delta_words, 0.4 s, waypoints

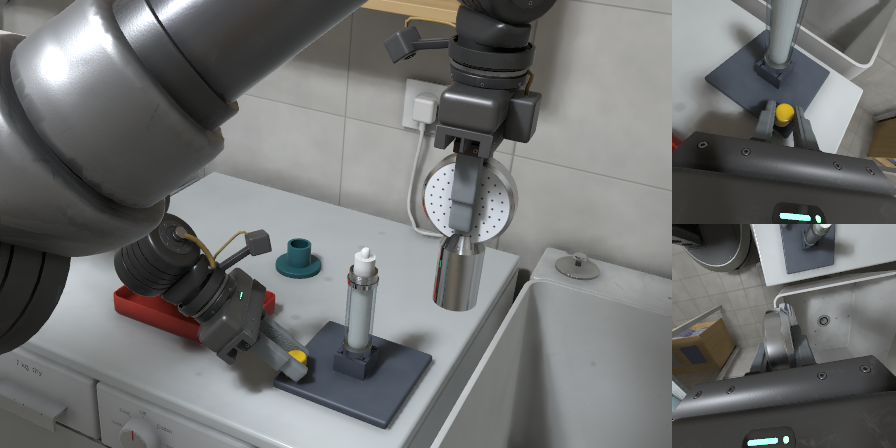R 137 303 634, 0 100 0, 41 0 91, 24. L -13 576 760, 77 64 -1, -2 0 -100, 24. Base. Camera 608, 3 46 89, 100 -6 0

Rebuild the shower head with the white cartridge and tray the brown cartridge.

R right 0 close 9 L up 15 close 3 B500500500
